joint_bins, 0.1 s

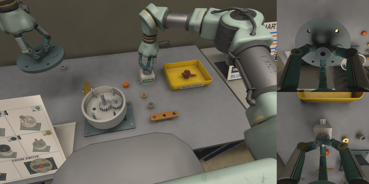R joints 94 23 -103 70 -112 96 47, 607 -156 103, 0 0 -100, -87 50 0, 6, tips 0 -10 146, 10 7 146, -9 5 146. L joints 113 35 -108 71 -108 112 -63, 589 275 260, 0 0 -100, 50 -87 0, 33, tips 0 25 145, 22 -12 146, -21 -12 146. Torso joints 342. Camera 103 -13 569, 60 -11 -79, -18 -98 0

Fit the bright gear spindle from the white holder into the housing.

130 128 128 129 128 129 128 11 128 130 127 126 127 126 130 127 126 128 128 128 128 128 128 128 33 128 128 128 128 128 128 128 128 128 128
